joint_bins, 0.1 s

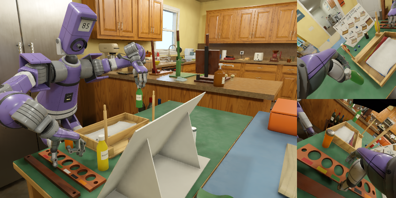R joints 105 50 -65 56 111 -90 -86, 572 -320 38, -1 0 -100, 0 100 0, 76, tips 15 1 124, 23 92 125, 6 92 125, -10 40 66. L joints 143 68 -86 129 83 -77 48, 465 193 211, -1 1 -100, -96 26 1, 12, tips 15 -34 124, 24 -62 126, 6 -61 125, -10 -42 57. Torso joints 322. Base. Camera 1182 -631 424, -60 76 -26, 78 62 1

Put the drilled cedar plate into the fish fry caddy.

128 128 128 129 128 128 128 202 128 128 128 128 128 128 128 128 128 128 128 128 128 128 128 128 128 128 128 1 128 128 128 128 128 128 128 128 128 128 127 127 128 128 128 128
